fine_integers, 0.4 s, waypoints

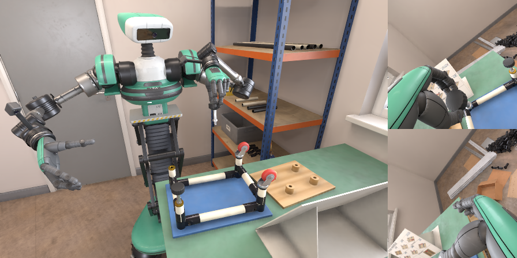R 594 -239 1194, 26 96 -13, 84 -29 -46, 96, tips 15 -12 123, 21 106 124, 4 106 125, -13 107 122, -28 104 102. L 431 189 1245, 22 -2 -98, -98 3 -22, 33, tips 15 -23 124, 24 -72 125, 6 -70 125, -10 -43 56, -22 -42 51. Base. Camera 1095 -72 1477, -87 23 -42, 28 96 -4
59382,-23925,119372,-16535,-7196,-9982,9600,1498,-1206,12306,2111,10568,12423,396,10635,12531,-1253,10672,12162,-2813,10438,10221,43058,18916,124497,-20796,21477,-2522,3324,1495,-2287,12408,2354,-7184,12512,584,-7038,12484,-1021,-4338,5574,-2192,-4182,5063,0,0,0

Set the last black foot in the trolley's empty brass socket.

59373,-23929,119373,-16530,-7199,-9982,9600,1492,-1200,12307,2112,10562,12425,393,10631,12533,-1256,10666,12164,-2814,10435,10224,40970,5852,117359,-17992,25049,-1470,1875,1705,-4838,11607,2186,-5669,12125,569,-5860,12079,-1034,-4367,5558,-2150,-4182,5058,-3,5,1
